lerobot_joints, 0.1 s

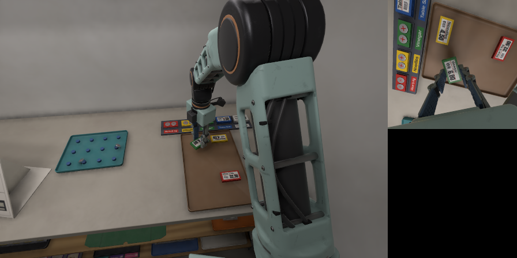R joints -24 32 -5 99 4 49 63, 507 172 77, 0 0 -100, -72 -70 0, 39. Torso joints 350. Base. Camera 1 144 639, 71 7 -70, 10 -99 0
{"j1.pos": -23.8, "j2.pos": 32.1, "j3.pos": -5.3, "j4.pos": 99.1, "j5.pos": 3.8, "j6.pos": 48.8, "j7.pos": 62.7, "grip.pos": 28, "t1.pos": 349.8, "forward.pos": 0.0, "left.pos": 0.0, "turn_left.pos": 0.0}

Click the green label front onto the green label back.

{"j1.pos": -19.3, "j2.pos": 34.3, "j3.pos": -0.8, "j4.pos": 94.2, "j5.pos": 0.7, "j6.pos": 51.3, "j7.pos": 45.2, "grip.pos": 22, "t1.pos": 349.8, "forward.pos": 0.0, "left.pos": 0.0, "turn_left.pos": 0.0}
